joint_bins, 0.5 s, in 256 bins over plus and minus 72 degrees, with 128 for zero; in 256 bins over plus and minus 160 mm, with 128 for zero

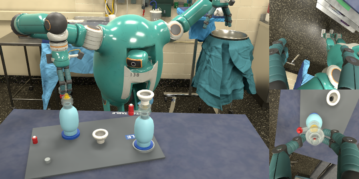R joints 98 105 -71 103 -70 99 -157, 388 -448 221, 1 1 -100, 100 0 1, 36, tips 0 -26 145, 12 27 146, -12 26 146. L joints 40 123 12 111 -42 111 -51, 256 356 360, 0 -1 -100, 0 -100 1, 126, tips 0 75 145, 12 -74 147, -12 -74 147. Torso joints 467. Base. Camera 1297 -594 647, -81 39 -44, 43 91 1

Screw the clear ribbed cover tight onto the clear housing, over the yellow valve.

127 128 128 129 129 127 128 42 128 128 128 128 128 128 128 128 128 128 128 128 128 128 128 128 255 128 128 128 128 128 128 128 128 128 128 128 128 128
